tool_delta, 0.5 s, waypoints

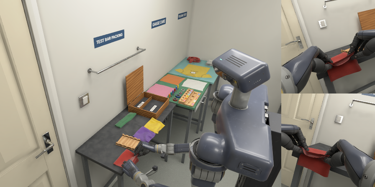R -18 998 965, -75 65 -11, -64 -67 37, 0, tips 15 37 125, 21 50 126, 4 48 125, -12 47 122, -28 49 109. L -69 999 878, -27 66 70, 64 67 -38, 0, tips 15 -39 125, 24 -48 125, 4 -48 126, -13 -47 122, -27 -49 110. Base. Camera 1831, 1 48 88, 100 -1 0

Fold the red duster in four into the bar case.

R495485498495500498500t502524490i499486494m500495497r500500500l500501500 L502515502505500503500t502476490i496510496m501507496r500500500l500500500 B500500500
